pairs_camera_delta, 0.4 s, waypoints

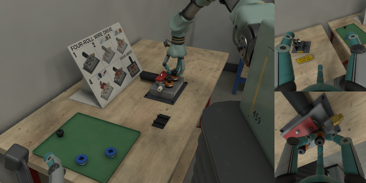R 185 -96 1199, -1 85 52, 100 0 1, 32, tips 0 -24 146, 21 12 146, -20 12 145. L -175 165 344, -67 11 74, 46 -72 52, 142, tips 0 82 147, 71 -41 147, -71 -41 147. Base. Camera 624, 0 -86 -51

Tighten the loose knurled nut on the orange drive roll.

R: position x=-1 y=-1 z=+0 rotation rx=-0.1 ry=-55.0 rz=-33.1 grip=+7 thumb thumb_x=+0 thumb_y=-3 thumb_z=+1 index index_x=+3 index_y=+2 index_z=+1 middle middle_x=-2 middle_y=+2 middle_z=+1 | L: position x=+0 y=+1 z=-1 rotation rx=+0.1 ry=+0.0 rz=+0.0 | base forward=+0 left=+0 turn_left=+0.0
